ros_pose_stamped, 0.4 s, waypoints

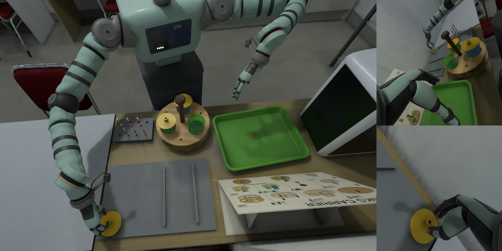R 671 -429 70, 0 0 -100, 100 -10 0, 28, tips 13 19 104, 20 59 106, 6 60 106. L 412 203 203, 0 0 -100, -49 87 0, 81, tips 13 10 103, 17 -88 105, 3 -90 106. Base. Camera 829 -149 756, -51 14 -85, 34 94 -4
right_pose: {position: {x: 0.6711, y: -0.4291, z: 0.0695}, orientation: {x: -0.741, y: -0.672, z: 0.000, w: 0.000}}
right_gripper: {position: 0.0277}
right_thumb: {thumb_x: 0.0130, thumb_y: 0.0194, thumb_z: 0.1045}
right_index: {index_x: 0.0204, index_y: 0.0594, index_z: 0.1057}
right_middle: {middle_x: 0.0056, middle_y: 0.0599, middle_z: 0.1057}
left_pose: {position: {x: 0.4119, y: 0.2034, z: 0.2035}, orientation: {x: 0.256, y: -0.967, z: 0.001, w: 0.001}}
left_gripper: {position: 0.0806}
left_thumb: {thumb_x: 0.0126, thumb_y: 0.0101, thumb_z: 0.1029}
left_index: {index_x: 0.0175, index_y: -0.0879, index_z: 0.1047}
left_middle: {middle_x: 0.0032, middle_y: -0.0895, middle_z: 0.1055}
base: {forward: 0.0000, left: 0.0000, turn_left: 0.000}

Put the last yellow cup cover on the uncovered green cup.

right_pose: {position: {x: 0.6758, y: -0.4308, z: 0.0495}, orientation: {x: -0.741, y: -0.672, z: 0.000, w: 0.000}}
right_gripper: {position: 0.0280}
right_thumb: {thumb_x: 0.0131, thumb_y: 0.0194, thumb_z: 0.1045}
right_index: {index_x: 0.0203, index_y: 0.0595, index_z: 0.1057}
right_middle: {middle_x: 0.0055, middle_y: 0.0599, middle_z: 0.1057}
left_pose: {position: {x: 0.4115, y: 0.2031, z: 0.2015}, orientation: {x: 0.256, y: -0.967, z: 0.001, w: 0.002}}
left_thumb: {thumb_x: 0.0127, thumb_y: 0.0100, thumb_z: 0.1029}
left_index: {index_x: 0.0174, index_y: -0.0889, index_z: 0.1046}
left_middle: {middle_x: 0.0033, middle_y: -0.0901, middle_z: 0.1056}
base: {forward: 0.0000, left: -0.0002, turn_left: 0.000}
